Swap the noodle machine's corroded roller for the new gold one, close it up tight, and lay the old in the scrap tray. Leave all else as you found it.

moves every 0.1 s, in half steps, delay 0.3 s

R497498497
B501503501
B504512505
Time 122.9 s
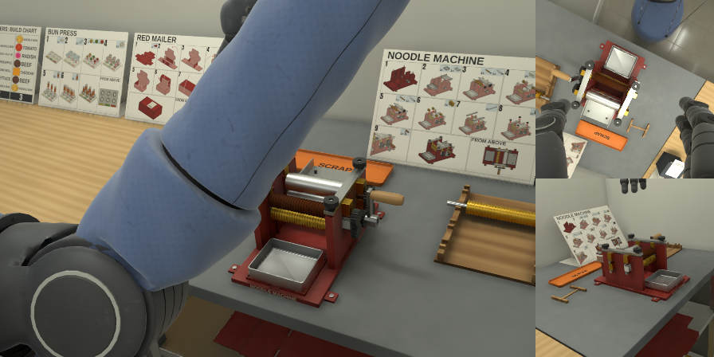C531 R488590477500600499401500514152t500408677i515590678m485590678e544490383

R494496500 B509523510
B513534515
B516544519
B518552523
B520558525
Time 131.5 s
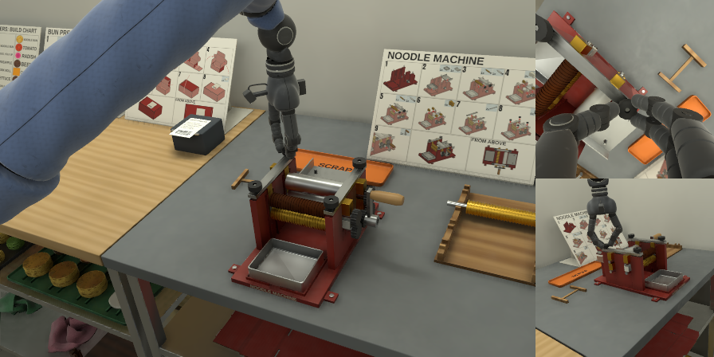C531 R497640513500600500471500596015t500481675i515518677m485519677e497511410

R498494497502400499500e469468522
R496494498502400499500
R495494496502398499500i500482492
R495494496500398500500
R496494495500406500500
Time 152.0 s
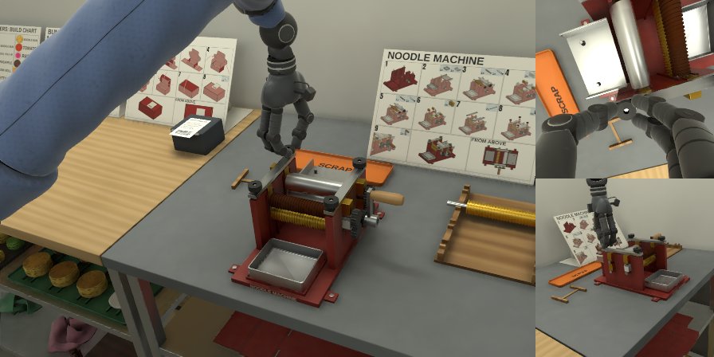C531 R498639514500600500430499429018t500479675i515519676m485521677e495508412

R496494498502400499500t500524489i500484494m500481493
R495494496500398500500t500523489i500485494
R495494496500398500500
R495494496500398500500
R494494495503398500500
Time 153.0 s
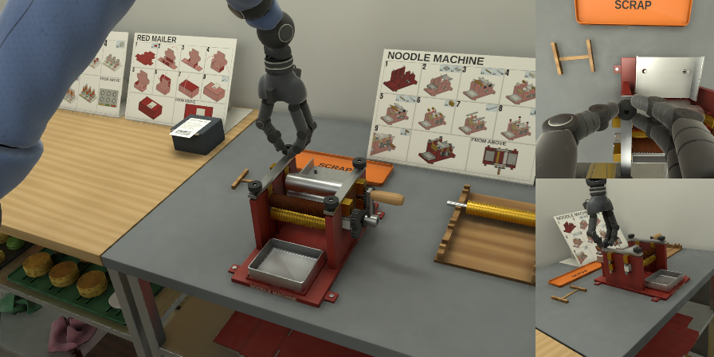C531 R497639515500600500584500446016t500480675i515518676m485521677e476488422

R499478496e499498498
R498476497503496500500e518510484
R499478496t500517493i500488496m500484495e521512485
R499486498500500500500t500514495i500491497m500487496e515512497
hold
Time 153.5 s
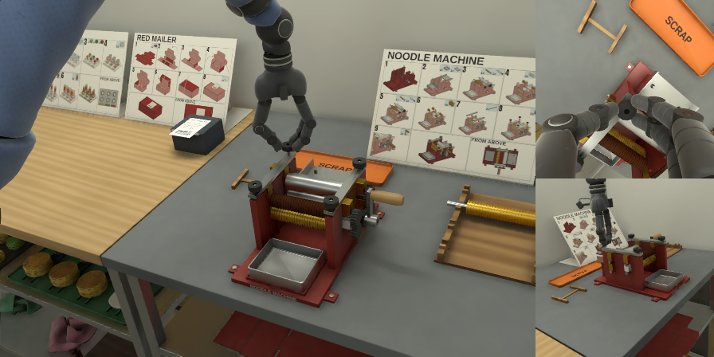C531 R496637514500600499599500511017t500480675i515518676m485521677e468482426

Ri500491497m500487495
hold
R498494497500502500500t500513495i500492497m500488496
R490486497500514500500e526520489
R483476500500532500500e552538470
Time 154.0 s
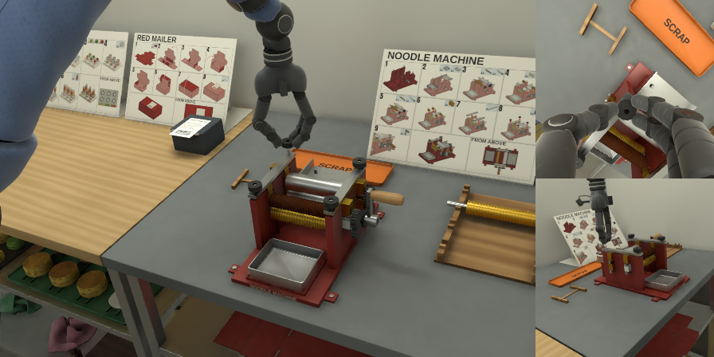C531 R496635514500600500599500511017t500480675i515518677m485521678e470483423

R464482504500554500500t500515494i500491497m500487495e565552471
R443496509500572500500t500517493i500489496m500485494e553550491
R429514511498582501500t500519492i500487495m500483494
R428526512498584501500
R434536511500586500500t500520491i500486495m500482493
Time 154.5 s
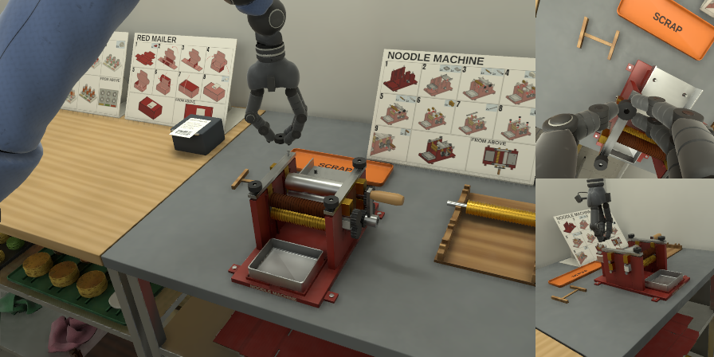C531 R491632515500600500598500482017t500480675i515518677m485521678e478488417

R438544510500586500500
R444548508500586503500
R447552506500586503500
R452556505500586500500
R455560505500588500500
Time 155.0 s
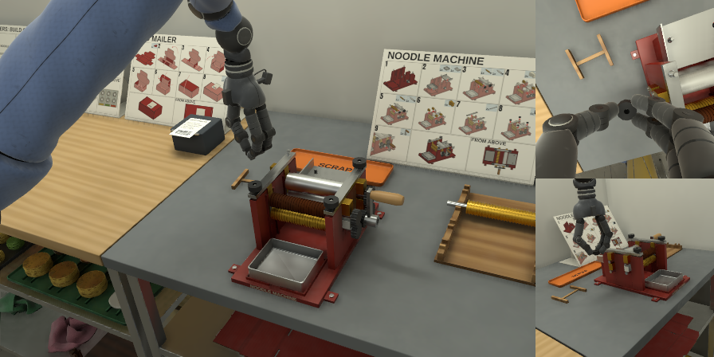C531 R474641519500600500557500418017t500480675i515518677m485521677e486499421

R459566505501590502500
R468570503501592502500
R474572501500592500500
R483568500500584500500
R487558499503572500500
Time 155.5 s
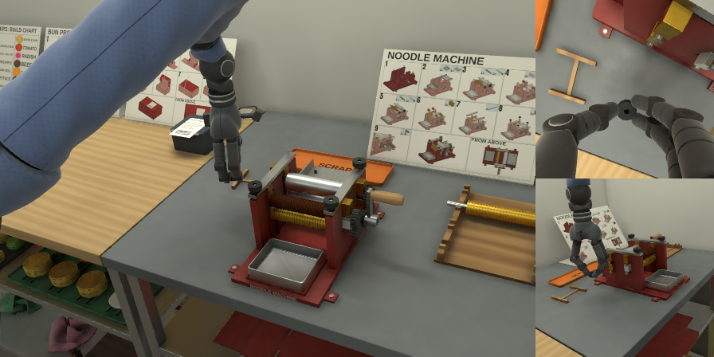C531 R463658521500600500479500402017t500480675i515518677m485521677e493514430

R493546497503554500500
R496536498501534502500
R498530497500518500500
R498526497t500516494i500489496m500485495
R497514500t500506498i500496499m500494498
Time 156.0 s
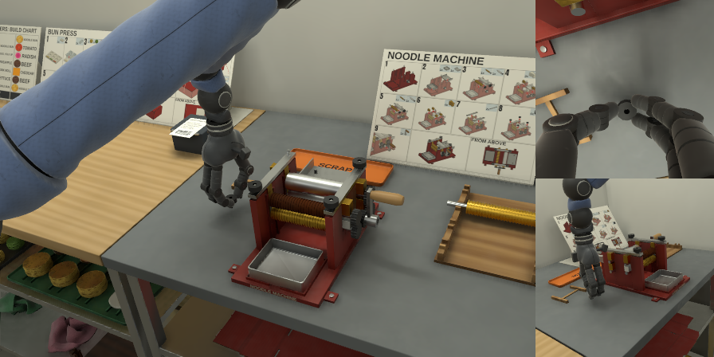C531 R460674521500600500426500432017t500480675i515518677m485521677e498528437

Rt500499500i500501500m500501500
Rt500498500i500502500m500502500
Rt500497500i500503500m500503500
Rt500497500i500504500m500504500
Rt500497500
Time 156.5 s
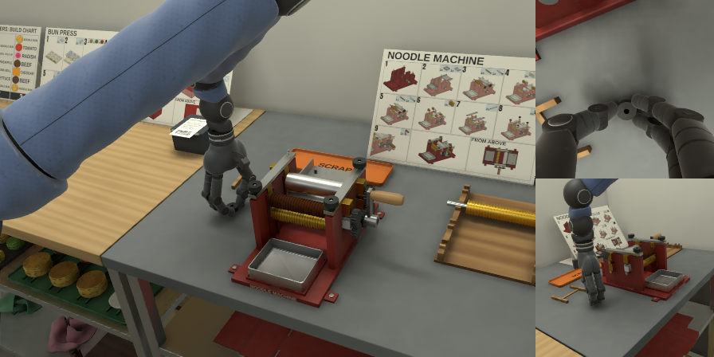C531 R460680521500600500421500438020t500478676i515519677m485523678e498531440

Rt500497500i500504500m500502500
Rt500497500i500504500m500501500
Ri500503501
Rt500498501i500502501m500501500
hold
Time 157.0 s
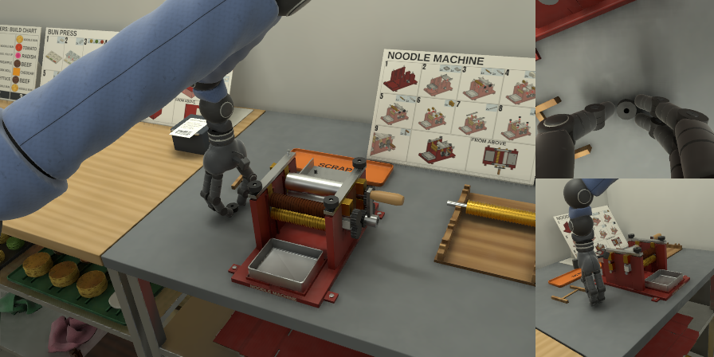C531 R460680521500600500421500438028t500474676i515524677m485527678e498531440

Ri500501500
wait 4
R499498498
hold
hold
hold
R498472497
R498448497500506500500t500497500i500503500m500503500
R500426490500536500500
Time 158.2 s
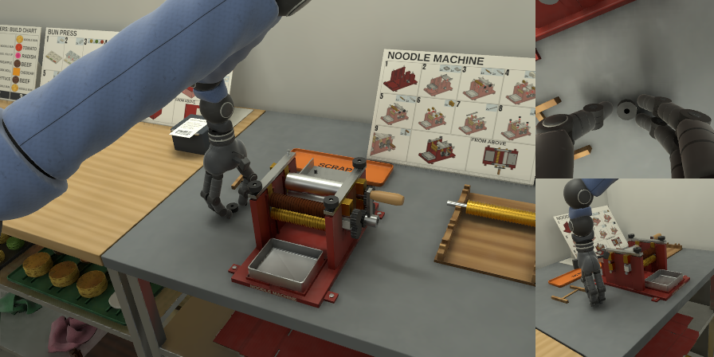C531 R460680521500600500421500438033t500471677i515528678m485527678e498531440

R506418481500570500500t500497500
R511416470500588500500
R514418461498594501500
R516420454497596500500
R518424450497594500500
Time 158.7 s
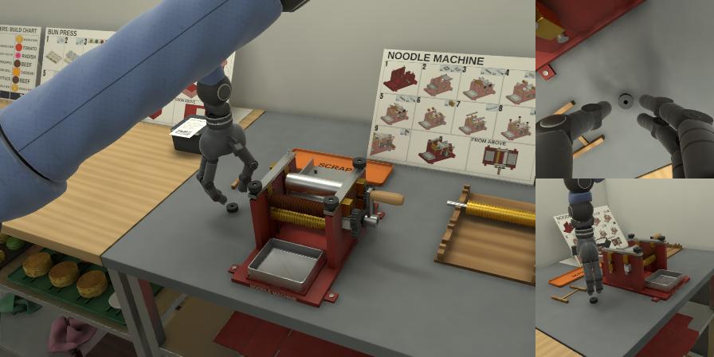C531 R460666520500600501408500460039t500469677i515530678m485530678e501528431

R518428450497590500500
R520434449496586501500
R518440450496580501500
R518448453497574500500e503488449
R518450453497572500500e481438447
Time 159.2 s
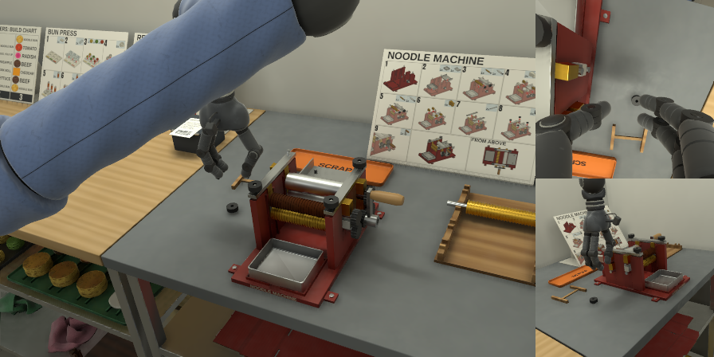C531 R465646508500600501409499543040t500468677i515530678m485530678e508531411

R520446446497578500500e458396439
R521442440497582500500e445382431
R525446435498584501500e458418424
R527452434498584501500e483468421
R524476444498576501500e486476436
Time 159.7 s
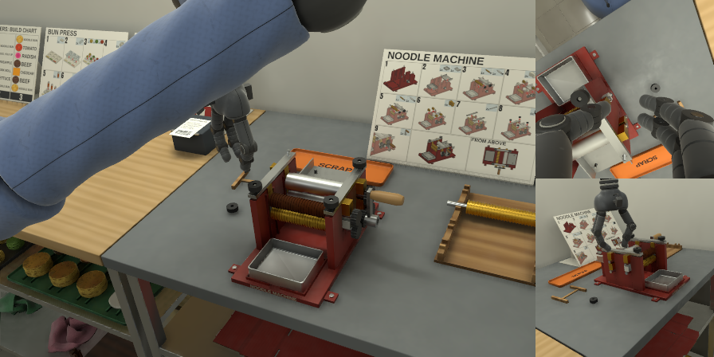C531 R470634497500600501453499588040t500468677i515530678m485530678e506521395

R517500456500562500500e482474458
R507514473500538500500e493492480
R500522490500516500500e506512498
R499516498e509514506
R499506498
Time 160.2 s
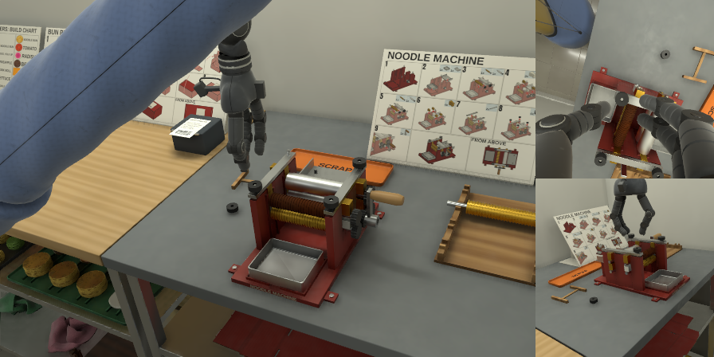C531 R477624482500600500524500597040t500468677i515530678m485530678e498507377

hold
R496496495
hold
hold
R497510500500520500500t500502500i500499500m500499500
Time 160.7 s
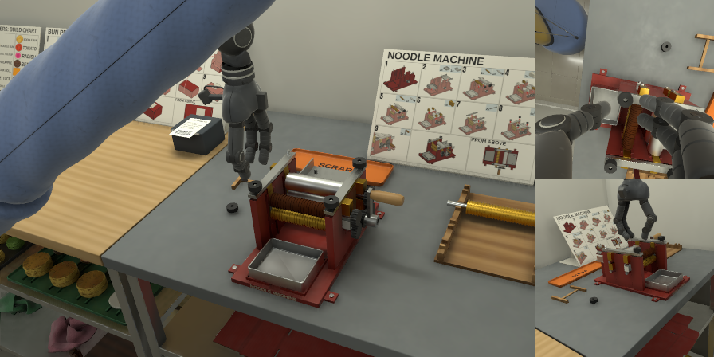C531 R478628480500600500536500593040t500468677i515530678m485530678e499508377

R497524500500540500500t500507498i500496499m500495499
R499536498500548500500t500503499i500498500m500498500
R499538498500544500500t500509498i500493499m500493499
R496536498500528500500t500505501i500494501m500494501
R495530496t500501500i500499500m500499500
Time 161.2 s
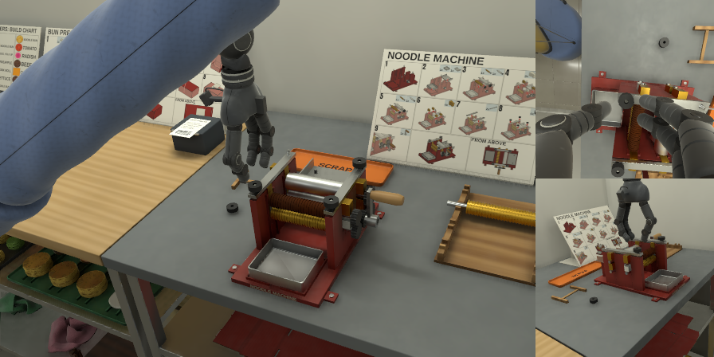C531 R478631479500600500548500587037t500470676i515530678m485529678e500511378

R496516498t500511497i500491498m500490498
Rt500523490i500481493m500481493
R498496497500500500500t500530486i500476490m500475490
R498496497t500522490i500484494m500481493
Rt500521491m500481493
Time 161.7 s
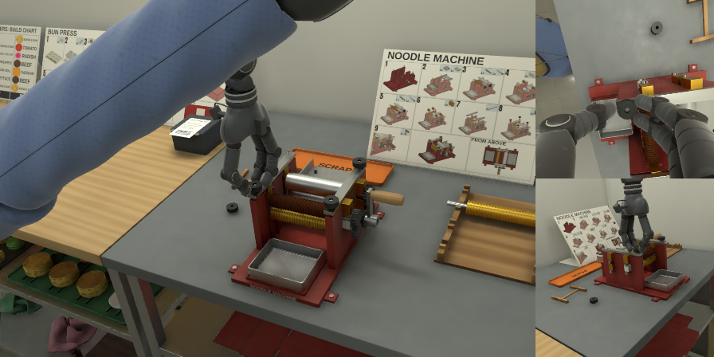C531 R478640480500600500566500575023t500478675i515523677m485523678e504517380

Rt500524489i500482494m500478492
R499496498500496500500t500527487i500480492m500476490
R499496498500472500500
R499496498502444499500e491486501
R499496498502420499500
R500496497502406499500
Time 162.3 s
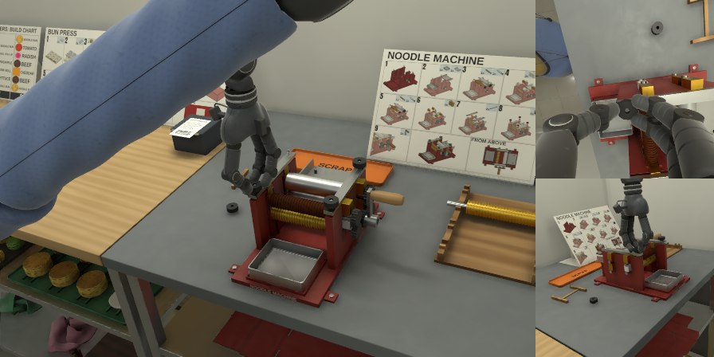C531 R478640479500600500566500575016t500481675i515519677m485521677e504517380

R502496499500400500500
R500496500500400500500
R500496500502402499500e487480507
R500496500502402499500
R500496500502400499500
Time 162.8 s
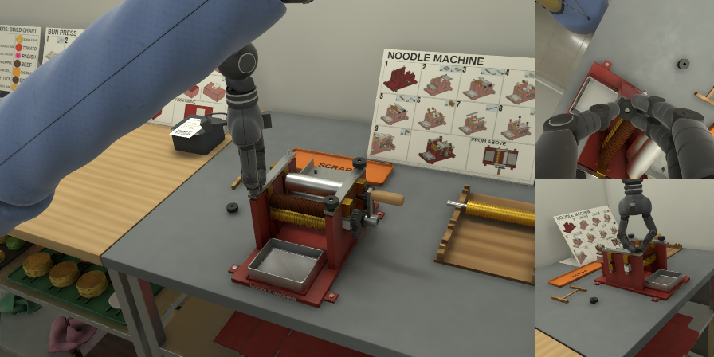C531 R478640479500600500491500600015t500481675i515518676m485520677e501513380

R500496500500400500500
R498496501500402500500e486480508
R498496501502402499500
R496496501502400499500
R496496501502400499500
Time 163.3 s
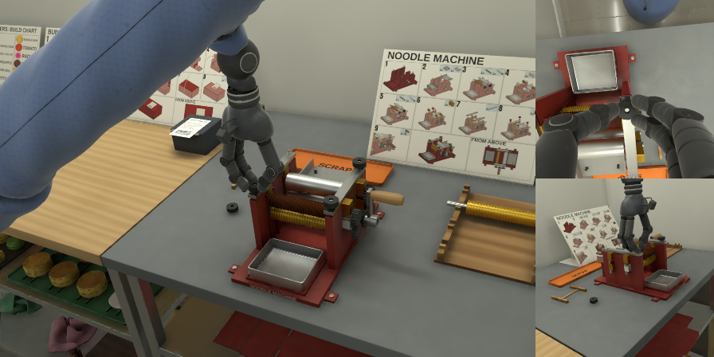C531 R479640479500600500421500561015t500481675i515518676m485520677e498507382

R496496501500400500500e487480509
R496496501500402500500
R496496501500402500500
R496496501502400499500e487482509
R494496499502400499500
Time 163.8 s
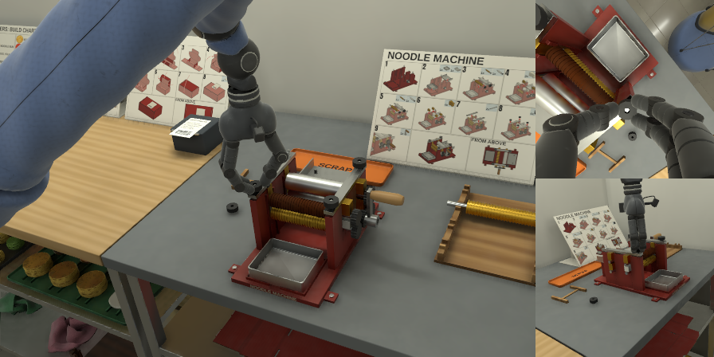C531 R479640480500600500406500467015t500481675i515518676m485520677e494501384

R494496499500402500500
R494496499500402500500e484482512
R493496497501402502500
R495496496500400500500
R495496496500400500500
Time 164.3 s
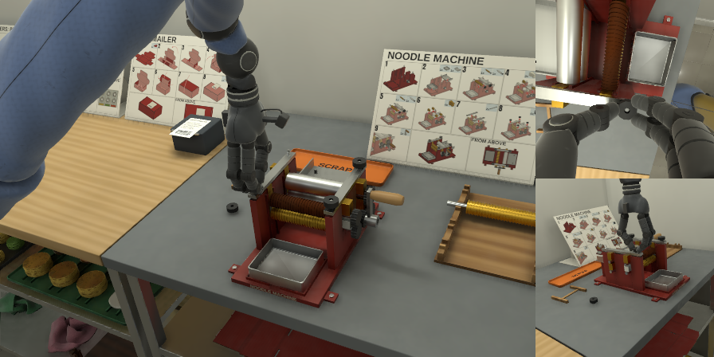C531 R479640481500600500468500405015t500481675i515518676m485520677e489495387

R495496496500402500500e483480514
R495496496502402499500
R495496496502400499500
R496496495500402500500e482484513
R496496495500402500500
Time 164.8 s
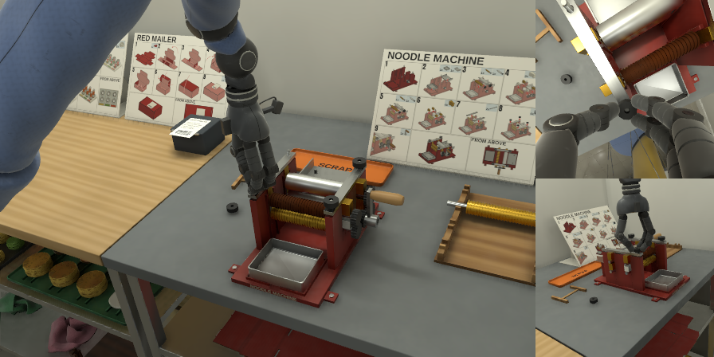C531 R478640481500600500556500417015t500481675i515518676m485520677e483489390

R496496495500400500500
R498496494500400500500e482482516
R499496496500408500500
R498496497500442500500
hold
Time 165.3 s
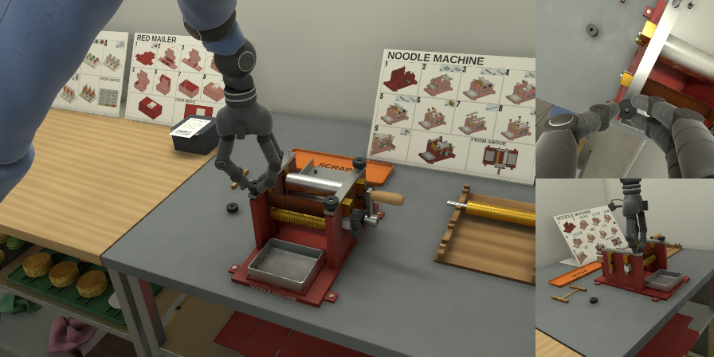C531 R477640480500600500600500494015t500481675i515518676m485520677e477483393

Rt500525488i500482493m500478491
Rt500519491i500487495m500483493
Rt500514495i500491497m500488496
R499494498t500505498i500497499m500496499e514512495
R499494498502502499500t500499500i500501500m500501500e525522487
R499494498502518499500t500498500i500502500m500502500e547544473
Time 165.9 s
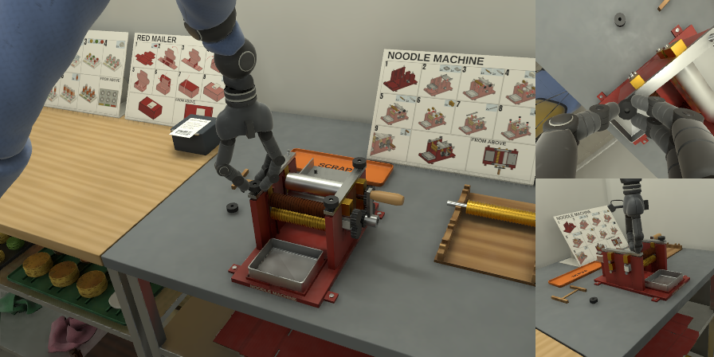C531 R477640480500600499596500528016t500481675i515518676m485520677e474480395

R497492500500540500500t500498500i500503500m500502500e564562466
R497494500500568500500t500498500i500503500m500503500e556556475
R498496501500588500500
R498496501498598501500t500497500i500503500
R498496501498600501500
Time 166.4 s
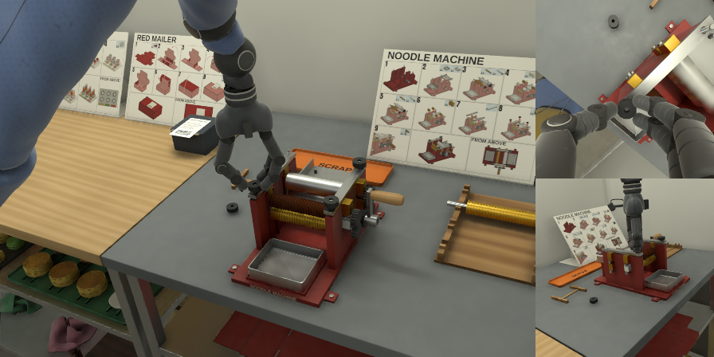C531 R477639480500600500599500514021t500478675i515521677m485523678e483488389

R499498498500600500500t500497501i500502501m500501500
R500498497500600500500t500497501i500502501
R500498497500600500500i500502501m500501500e519524499
R500498500498600501500m500501500
R499498498498600501500t500499500
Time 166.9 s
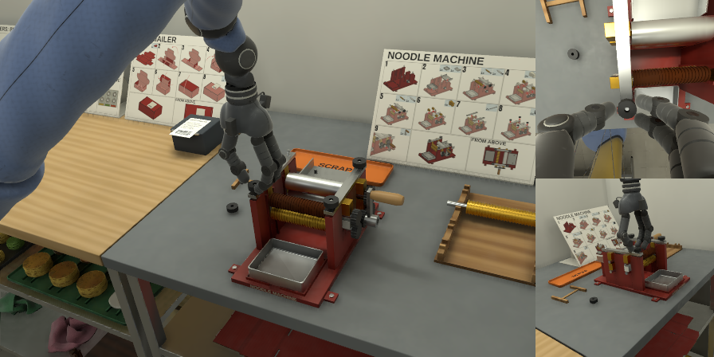C531 R478639481500600500580500441027t500475675i515524677m485525678e490496385

R499496498499600498500t500499500i500501500
R500496497499600498500
R499498496500600500500e515524494
R499498496500600500500
R499496496500600500500
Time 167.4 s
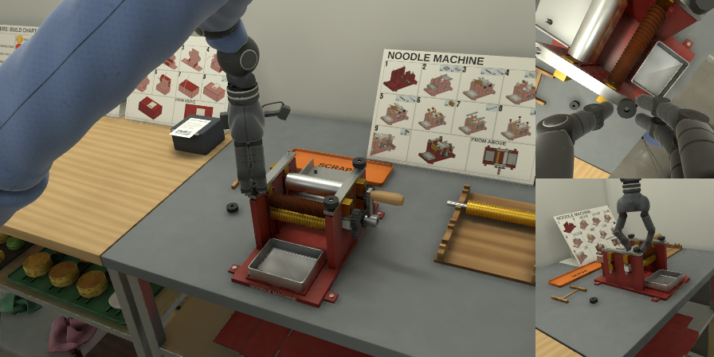C531 R479639481500600500491500400032t500472676i515526678m485527678e495502383

R498498497498600501500
R498498494498600501500
R498498497500600500500e515522497
R496496495500600500500
R496496495500596500500
